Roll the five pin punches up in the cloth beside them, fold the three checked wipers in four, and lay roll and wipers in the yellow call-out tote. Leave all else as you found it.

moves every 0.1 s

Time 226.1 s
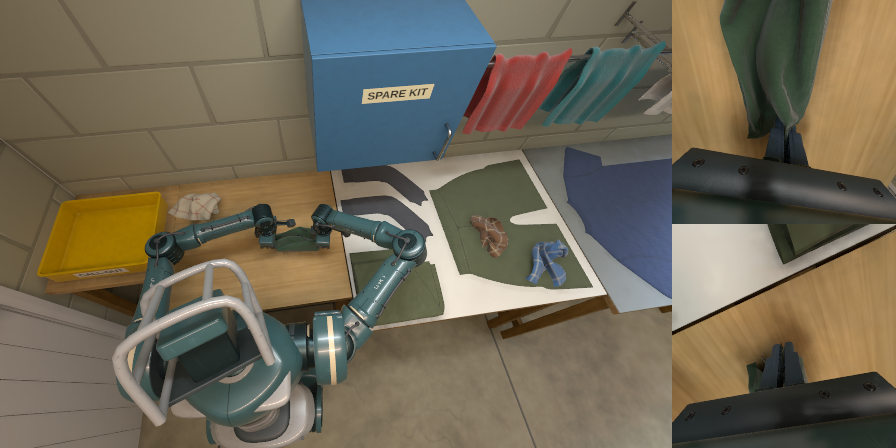C560 R492766373500600499497499400005e551687334 L444766373500600500497500400004e375710342

R501501492 L500501492
R501501490 L500501491e498498500
R500501490 L500501490e497496500
R500501490 L500501490e498499500
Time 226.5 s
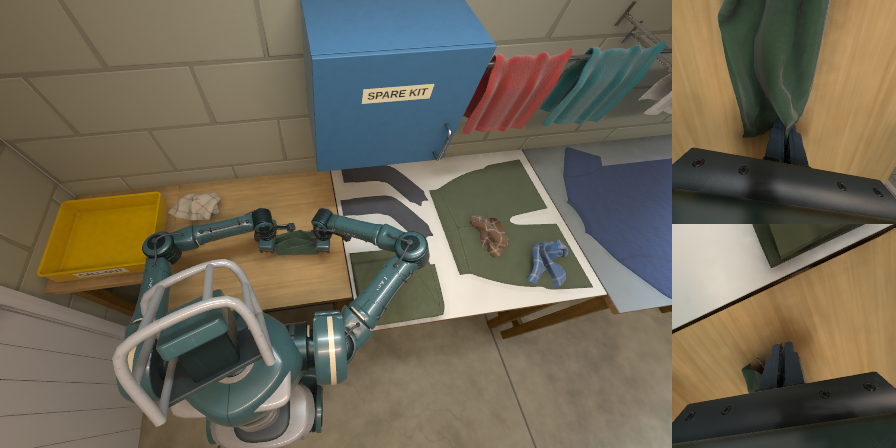C560 R492767369500600499497499400005e553687333 L444767369500600500497500400004e373709342

R500501490 L500501490
R500501490 L500501490
R501501492 L500501492
hold
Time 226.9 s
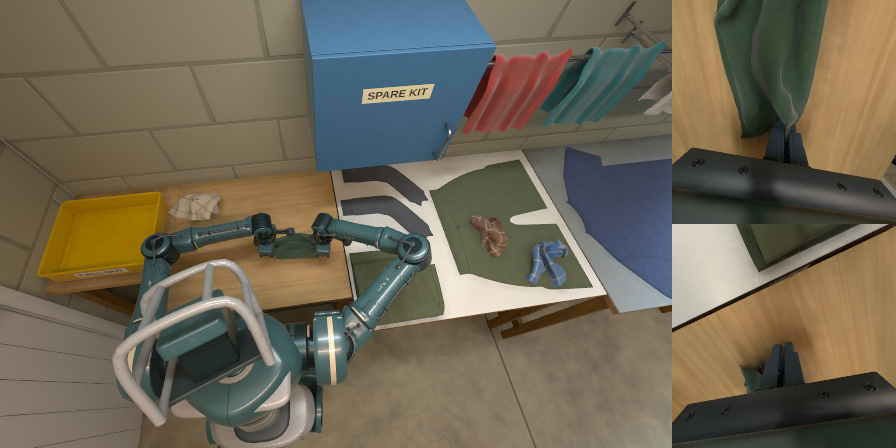C560 R492767365500600499497499400005e554687331 L444767365500600500497500400004e372710342

R500500499
L500499500
hold
hold
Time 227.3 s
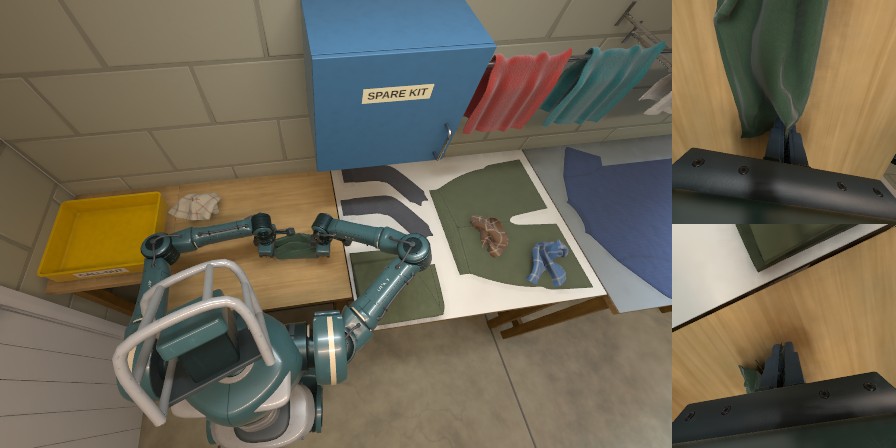C560 R492767365500600499497499400005e554687331 L444767365500600500497500400004e372710342

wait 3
R500497500 L500497500
R500495501 L500494501
R500494501 L500493501
R500493501 L500494501
